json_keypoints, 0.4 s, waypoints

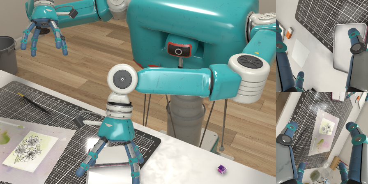R 472 -279 206, 54 37 -76, 84 -28 46, 124, tips 0 -69 124, 68 0 123, 0 68 123, -68 0 123. L 668 91 81, 50 16 -85, -16 -95 -27, 126, tips 0 73 123, 96 0 109, 0 -73 123, -95 0 109. Camera 1056 403 662, -69 -42 -59, -52 86 -1
{"right": {"points": [407.5, -323.6, 296.6, 411.3, -259.6, 172.3, 532.6, -299.3, 238.8], "thumb": [0.0, -69.0, 123.6], "index": [68.3, 0.0, 123.4], "middle": [0.0, 68.4, 123.4], "ring": [-68.4, 0.0, 122.9]}, "left": {"points": [607.5, 72.4, 183.2, 656.5, 21.9, 61.6, 679.3, 160.7, 100.9], "thumb": [0.0, 72.7, 123.2], "index": [95.7, 0.0, 109.0], "middle": [0.0, -72.9, 122.9], "ring": [-95.3, 0.0, 109.2]}}

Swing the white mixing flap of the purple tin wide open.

{"right": {"points": [407.4, -323.5, 296.6, 410.8, -259.4, 172.0, 532.9, -299.4, 239.0], "index": [68.7, 0.0, 123.3], "middle": [0.0, 68.7, 123.3], "ring": [-68.3, 0.0, 122.9]}, "left": {"points": [601.0, 67.5, 189.0, 641.1, 23.5, 67.4, 671.8, 140.6, 99.7], "thumb": [0.0, 59.1, 123.7], "index": [96.5, 0.0, 108.7], "middle": [0.0, -58.6, 123.4], "ring": [-95.7, 0.0, 108.5]}}
